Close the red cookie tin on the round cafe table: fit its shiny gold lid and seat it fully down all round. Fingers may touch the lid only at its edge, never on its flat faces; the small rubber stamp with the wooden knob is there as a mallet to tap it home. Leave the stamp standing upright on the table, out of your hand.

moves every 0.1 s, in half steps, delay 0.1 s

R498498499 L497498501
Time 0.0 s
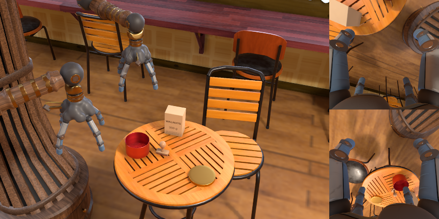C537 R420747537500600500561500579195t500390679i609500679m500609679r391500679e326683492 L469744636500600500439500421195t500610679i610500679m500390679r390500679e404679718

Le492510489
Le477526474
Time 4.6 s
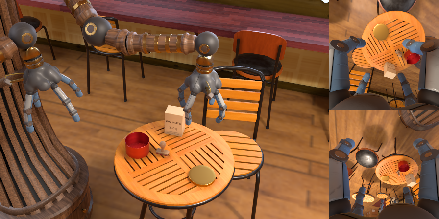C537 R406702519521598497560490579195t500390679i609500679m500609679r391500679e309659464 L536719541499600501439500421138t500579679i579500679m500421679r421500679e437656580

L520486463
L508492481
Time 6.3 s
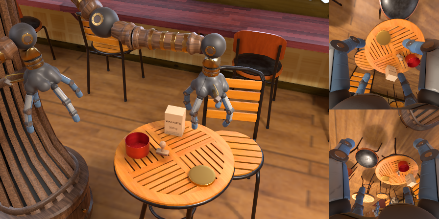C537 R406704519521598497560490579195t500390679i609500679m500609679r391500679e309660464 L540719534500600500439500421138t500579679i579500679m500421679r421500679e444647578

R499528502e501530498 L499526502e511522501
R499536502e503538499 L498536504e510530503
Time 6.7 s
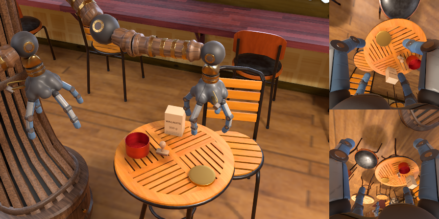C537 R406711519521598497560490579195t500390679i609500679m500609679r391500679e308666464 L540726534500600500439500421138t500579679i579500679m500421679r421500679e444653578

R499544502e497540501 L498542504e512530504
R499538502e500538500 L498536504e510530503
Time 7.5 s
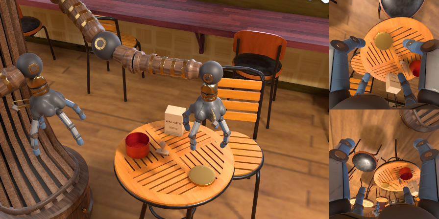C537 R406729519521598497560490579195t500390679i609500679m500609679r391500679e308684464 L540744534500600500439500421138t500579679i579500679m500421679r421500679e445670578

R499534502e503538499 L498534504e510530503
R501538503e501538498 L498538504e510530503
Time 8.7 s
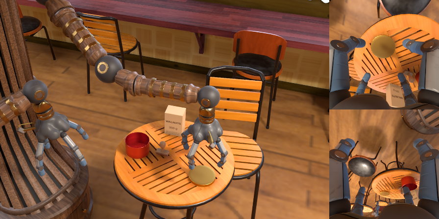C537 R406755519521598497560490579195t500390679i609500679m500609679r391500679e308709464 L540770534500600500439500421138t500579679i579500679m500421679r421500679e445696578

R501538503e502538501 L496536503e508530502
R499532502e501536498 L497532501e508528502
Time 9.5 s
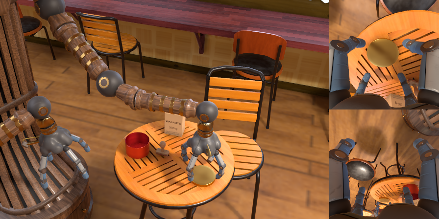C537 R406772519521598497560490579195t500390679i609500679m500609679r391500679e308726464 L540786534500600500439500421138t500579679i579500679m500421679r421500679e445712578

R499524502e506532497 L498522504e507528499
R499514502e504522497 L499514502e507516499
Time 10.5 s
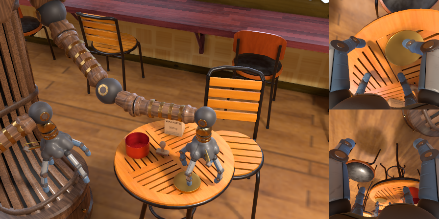C537 R406777519521598497560490579195t500390679i609500679m500609679r391500679e309733464 L538791533500600500439500421135t500578679i577500679m500423679r423500679e443721577

L443500467t500501500i502500500m500498500r498500500
L450500471
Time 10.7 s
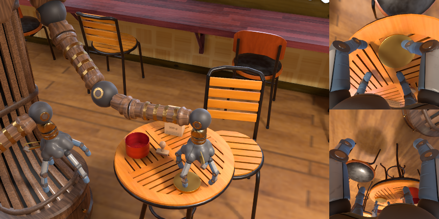C537 R406777519521598497560490579195t500390679i609500679m500609679r391500679e309733464 L530791528500600500439500421130t500576679i574500679m500426679r426500679e436725574

L463500480
L480500491
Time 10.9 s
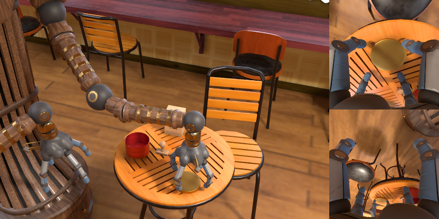C537 R406777519521598497560490579195t500390679i609500679m500609679r391500679e309733464 L526791525500600500439500421134t500577679i577500679m500423679r424500679e433726573

hold
hold
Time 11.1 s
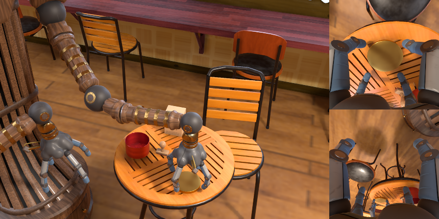C537 R406777519521598497560490579195t500390679i609500679m500609679r391500679e309733464 L525791525500600500439500421135t500577679i577500679m500423679r423500679e432727573

L498510499i499500500m500501500r501500500
L495520497t500497500i494500500m500506500r506500500
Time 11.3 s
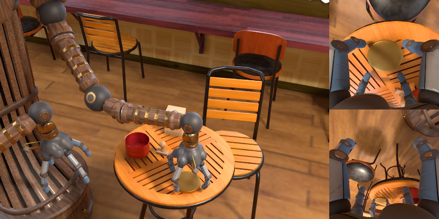C537 R406777519521598497560490579195t500390679i609500679m500609679r391500679e309733464 L525792525500600500439500421135t500577679i577500679m500423679r423500679e432727573

L496522500t500498500i498500500m500502500r502500500
L499518502t500496500i495500500m500505500r505500500
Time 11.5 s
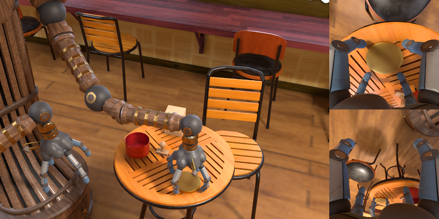C537 R406777519521598497560490579195t500390679i609500679m500609679r391500679e309733464 L525795524500600500439500421130t500575679i574500679m500426679r427500679e432727573

Lt500496500i496500500m500504500
L499502502500500500500t500496500
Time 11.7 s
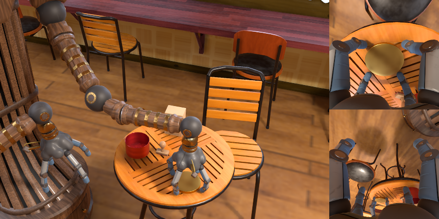C537 R406777519521598497560490579195t500390679i609500679m500609679r391500679e309733464 L525796524500600500439500421128t500574679i573500679m500427679r427500679e432727573

Lt500498500i496500500m500504500r504500500
Lt500493499i488500499m500511499r512500499
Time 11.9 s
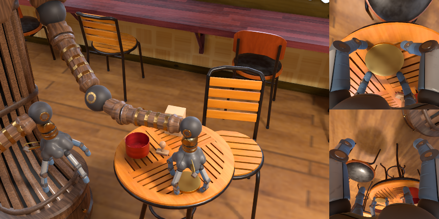C537 R406777519521598497560490579195t500390679i609500679m500609679r391500679e309733464 L525796524500600500439500421123t500572679i572500679m500429679r428500679e432727573

Lt500488498i480500497m500519497r520500497
L498502504t500483497i476500496m500523496r524500496
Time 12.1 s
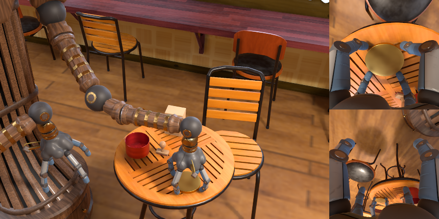C537 R406777519521598497560490579195t500390679i609500679m500609679r391500679e309733464 L525796524500600500439500421114t500568679i566500678m500434678r434500678e432727573

R499498502 Lt500486498i479500497m500519497r521500497
hold
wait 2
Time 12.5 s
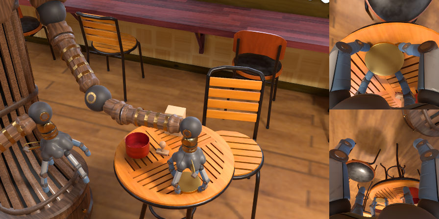C537 R406777519521598497560490579195t500390679i609500679m500609679r391500679e309733464 L525796524500600500439500421108t500565678i564500678m500438678r437500678e432727573

L498484504r520500496
L497464505
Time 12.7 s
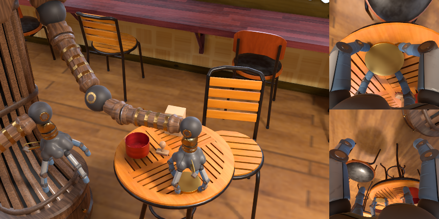C537 R406777519521598497560490579195t500390679i609500679m500609679r391500679e309733464 L525796524500600500439500421108t500565678i564500678m500438678r437500678e432727573

L492436507
L481418510
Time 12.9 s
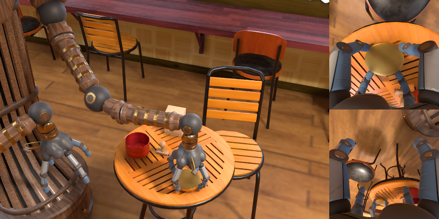C537 R406777519521598497560490579195t500390679i609500679m500609679r391500679e309733464 L525791525500600500439500421108t500565678i564500678m500438678r437500678e432727573

L456420522
L433438537499500502500
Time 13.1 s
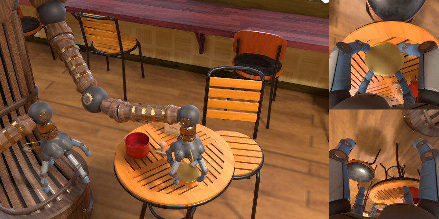C537 R406777519521598497560490579195t500390679i609500679m500609679r391500679e309733464 L522781526501600499439500421108t500565678i564500678m500438678r437500678e429727571

L416464546497500505500
L410484550497500505500e430548504
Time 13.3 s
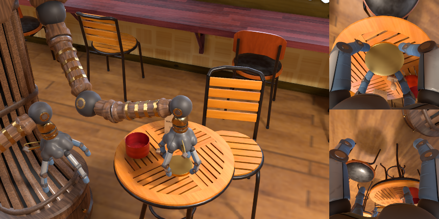C537 R406777519521598497560490579195t500390679i609500679m500609679r391500679e309733464 L513775530500600498439499421108t500565678i564500678m500438678r437500678e423732571

L417496553497500505500e421524483
L428500555496500507500e419498466
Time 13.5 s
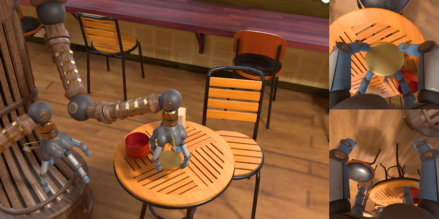C537 R406777519521598497560490579195t500390679i609500679m500609679r391500679e309733464 L504774536499600496439497421108t500565678i564500678m500438678r437500678e414738571

L431500561498500508500i479501496e423486461
L430500572498500508500e425482462
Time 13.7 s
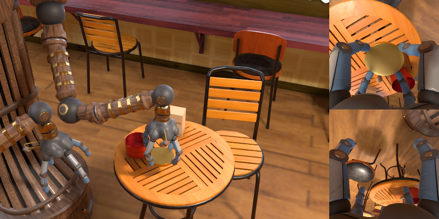C537 R406777519521598497560490579195t500390679i609500679m500609679r391500679e309733464 L496774542497600493439493421108t500565678i564500678m500438678r437500678e404739568

L432500581498500508500e432478466
L434500590498500508500e441476471
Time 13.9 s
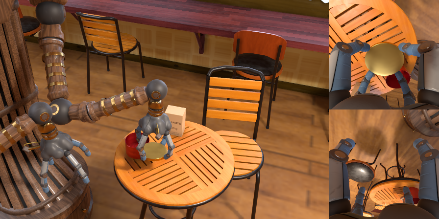C537 R406777519521598497560490579195t500390679i609500679m500609679r391500679e309733464 L488774550495600491439490421108t500565678i564500678m500438678r437500678e395738564

L440500591498500508500e454474476
L446500589499500506500e466474479
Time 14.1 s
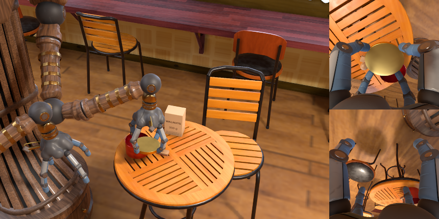C537 R406777519521598497560490579195t500390679i609500679m500609679r391500679e309733464 L481774559493599489439487422108t500565678i564500678m500438678r437500678e388736561

L457500577500500504500e479474480
L469500558500500504500e489472478
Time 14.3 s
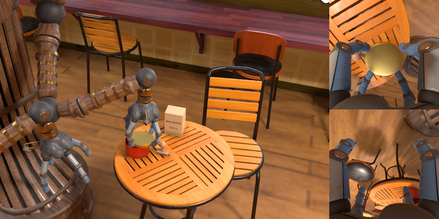C537 R406777519521598497560490579195t500390679i609500679m500609679r391500679e309733464 L476774569492599488439486422108t500565678i564500678m500438678r437500678e384733559

L481500535e498476483
L492500516e501488494
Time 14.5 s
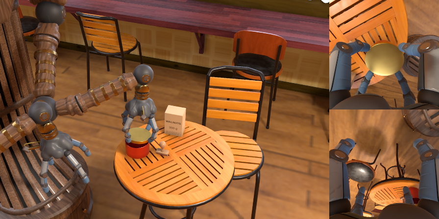C537 R406777519521598497560490579195t500390679i609500679m500609679r391500679e309734464 L473774574491599487440484422108t500565678i564500678m500438678r437500678e382730557

hold
hold
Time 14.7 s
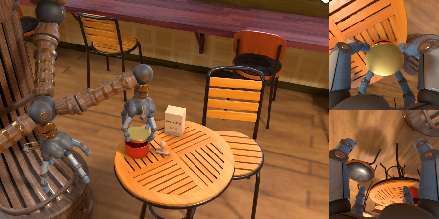C537 R406777519521598497560490579195t500390679i609500679m500609679r391500679e309733464 L472774575491599488440484422108t500565678i564500678m500438678r437500678e381729556

hold
hold
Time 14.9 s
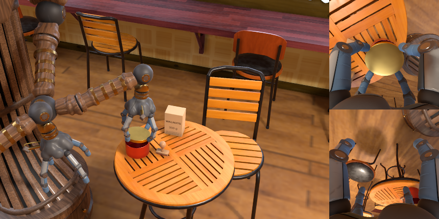C537 R406777519521598497560490579195t500390679i609500679m500609679r391500679e309733464 L472774575490599488440485422108t500565678i564500678m500438678r437500678e382729556

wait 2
L502500501
hold
L499498502i479502496
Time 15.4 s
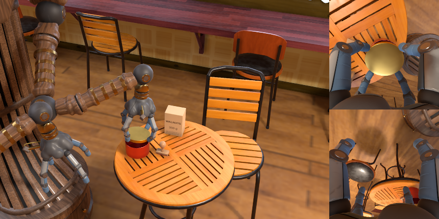C537 R406777519521598497560490579195t500390679i609500679m500609679r391500679e309733464 L472774575490599488440485422108t500565678i564500678m500438678r437500678e382729556

hold
L499500502
L501508503e500494496
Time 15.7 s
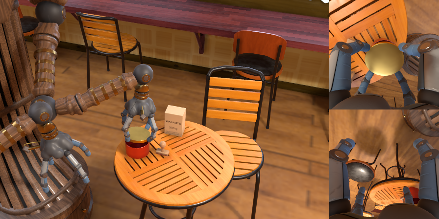C537 R406777519521598497560490579195t500390679i609500679m500609679r391500679e309733464 L472774575490599488440485422108t500565678i564500678m500438678r437500678e382729556

L501516503e500486491
L501518503e497484489
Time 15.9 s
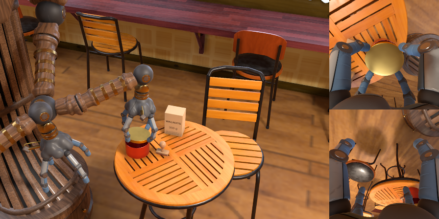C537 R406777519521598497560490579195t500390679i609500679m500609679r391500679e309733464 L472775575490599488440485422108t500565678i564500678m500438678r437500678e381728556

L498518504e496486491
L497512501e497482489
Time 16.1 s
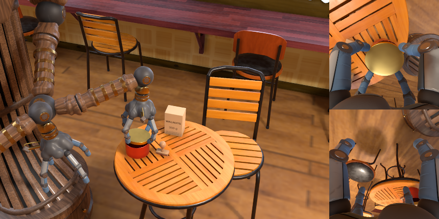C537 R406777519521598497560490579195t500390679i609500679m500609679r391500679e309733464 L472777575490599488440485422108t500565678i564500678m500438678r437500678e381726554

L496504498e493480487
L495500497e495478488
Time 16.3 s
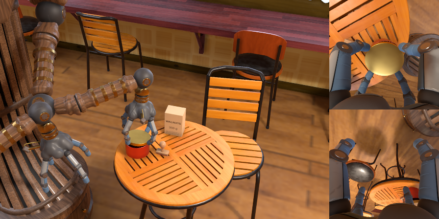C537 R406777519521598497560490579195t500390679i609500679m500609679r391500679e309733464 L472779575490599488440485422108t500565678i564500678m500438678r437500678e381725553

L495500497e496476486
L496502498501500498500e493478487
